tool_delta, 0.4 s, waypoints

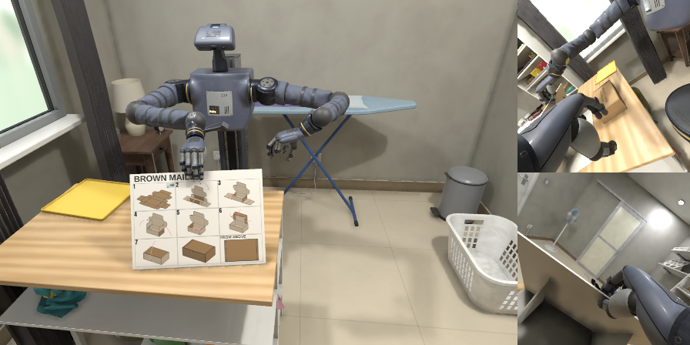R -202 493 919, 5 87 -50, 7 -50 -86, 0, tips 14 44 123, 19 56 125, 5 57 124, -13 56 121, -27 56 109. L 66 542 1154, -26 97 1, 96 26 -4, 51, tips 15 -14 124, 23 -79 125, 6 -80 125, -10 -41 66, -22 -39 60. Base. Camera 745, -2 47 88, 100 3 0

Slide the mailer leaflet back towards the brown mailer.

R500500499500500500506t500495501i500505500m501505500r500505500l500505500 L500500500500500500501t500500500i501500500m500500500r500500500l501500500 B500500500
